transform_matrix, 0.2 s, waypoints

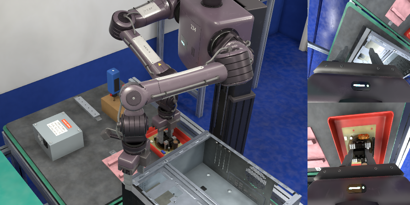R 272 118 41, 0 0 -100, -96 -29 0, 38. L 525 455 250, 0 0 -100, -74 -67 0, 66. Base. Camera 810 1258 1183, -31 -73 -61, -93 38 2
right matrix: 0.288 -0.958 -0.002 0.272 -0.958 -0.288 0.004 0.118 -0.004 0.000 -1.000 0.041; gripper: 0.038
left matrix: 0.667 -0.745 0.001 0.525 -0.745 -0.667 0.005 0.455 -0.003 -0.004 -1.000 0.250; gripper: 0.066
base: 0.000 0.000 0.000

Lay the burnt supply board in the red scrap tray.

right matrix: 0.288 -0.958 -0.002 0.272 -0.958 -0.288 0.003 0.118 -0.004 0.001 -1.000 0.041; gripper: 0.048
